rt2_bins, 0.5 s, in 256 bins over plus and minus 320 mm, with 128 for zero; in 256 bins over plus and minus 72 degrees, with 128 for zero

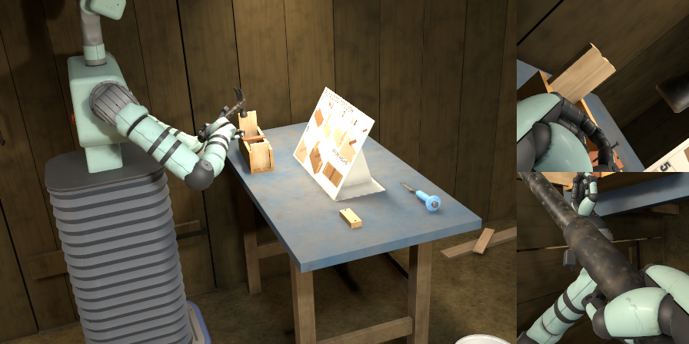R 314 79 223, -52 84 18, 33 39 -86, 0, tips 33 55 80, 18 29 63, -2 28 60. L 521 208 115, 87 -48 9, -49 -86 12, 0, tips 15 -35 90, 16 -43 91, 6 -38 55. Base. Camera -25 -1925 973, 24 87 -42, 95 -30 -8

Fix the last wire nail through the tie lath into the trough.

0 128 128 128 128 128 128 255 128 128 128 128 128 128 128 128 128 128 128 127 127 128 128 254 128 128 128 128 128 128 128 128 128 128 128 128
